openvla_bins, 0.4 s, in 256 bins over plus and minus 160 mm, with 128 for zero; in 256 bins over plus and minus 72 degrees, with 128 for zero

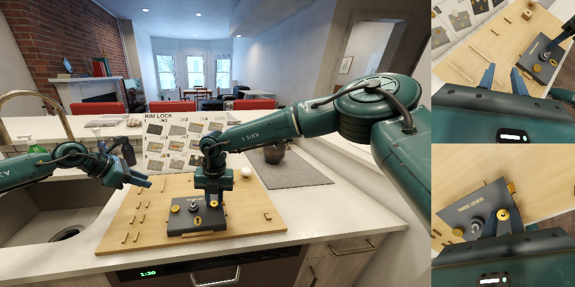R -5 191 493, 0 91 41, 100 4 -8, 26. L -233 124 513, 59 46 67, 59 33 -74, 34. Base. Camera 1359, 0 -91 -41

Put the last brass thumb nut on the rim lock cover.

128 128 128 128 203 162 1 128 128 128 128 128 128 79 128 128 128
